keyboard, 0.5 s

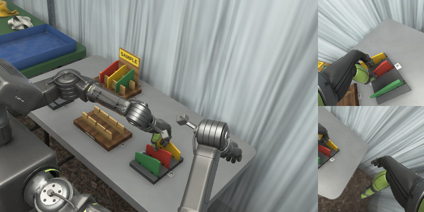R 239 702 677, 0 100 0, 66 0 75, 96, tips 15 -12 123, 21 106 124, 4 106 125, -13 107 122, -28 104 102. L 95 853 905, 3 100 3, -69 4 -72, 23, tips 15 -28 124, 24 -66 126, 7 -66 125, -10 -40 66, -21 -39 60. Base. Camera 945, 6 60 80, 99 -11 0

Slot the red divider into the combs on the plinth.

L> a2 f23 s2 x10 thumb 0 -4 1 index 0 4 0 middle 0 4 0 ring 0 0 1
